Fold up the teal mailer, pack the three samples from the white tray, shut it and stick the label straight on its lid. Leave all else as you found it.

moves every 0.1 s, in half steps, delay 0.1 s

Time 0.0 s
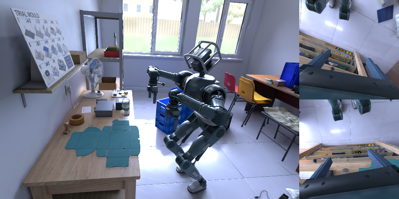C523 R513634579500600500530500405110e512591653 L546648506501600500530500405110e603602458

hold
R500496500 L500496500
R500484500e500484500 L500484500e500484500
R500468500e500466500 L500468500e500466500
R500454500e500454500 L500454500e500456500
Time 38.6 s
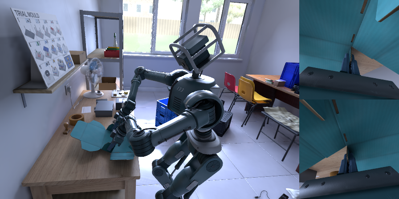C523 R445664511446584495510500400003e488579576 L451667459447584495509500400003e500602391

R511522503 L510520501
hold
hold
R503512503500500497515
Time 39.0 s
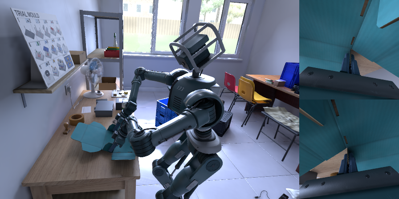C523 R447666511446584494510500400003e488580576 L453669459447584495510500400003e500602391

hold
R499506501
hold
hold
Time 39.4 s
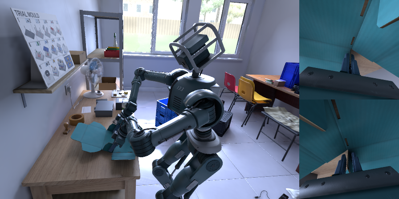C523 R447668511447585494510499400018e489581576 L453669459447585495510500400003e500602391

R511480503
R533446503500500500504
R537434505499506499500
R528446505496516496512
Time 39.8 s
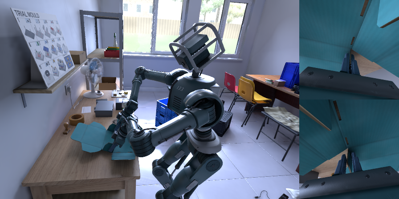C523 R449665512447585494510499400018e490578578 L453669459447585495510500400003e500602391

R517462502490536490500
R511466503484554485512
R509472503481562482500
R507478504480562484511
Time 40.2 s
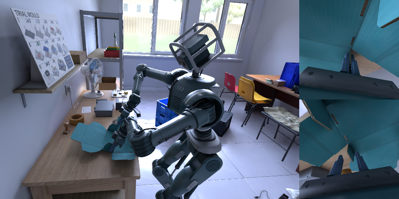C523 R455653512452588500486492401042e491574580 L453669459447585495510500400003e500602391

R509486503481556485500e497496492
R509490503484554485514
R510492501484552485500
R516496501483554486517
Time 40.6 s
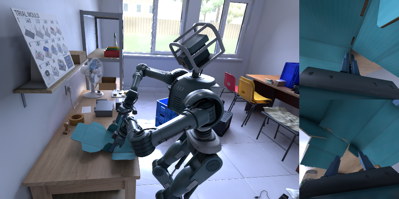C523 R457649513464593505445483418062e491573579 L453669459447585495510500400003e500602391

R518498504483554486500
R520500502483552486517
R520504502483550486500
R521506504485550486517
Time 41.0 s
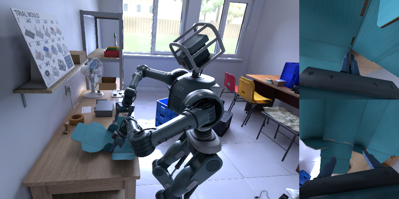C523 R461648513476597505417482448087e492576581 L453669459447585495510500400003e500602391

R521504504485548486500
R521504501484546488500
R514504500488534492500
R506502500496516496500
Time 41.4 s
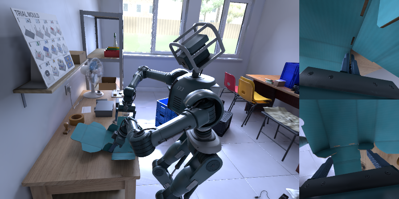C523 R465649514486599500402487483104e493578584 L453669459447585495510500400003e500602391

R501502501499504499500
R500500500
R500500500
R511504500e500492500
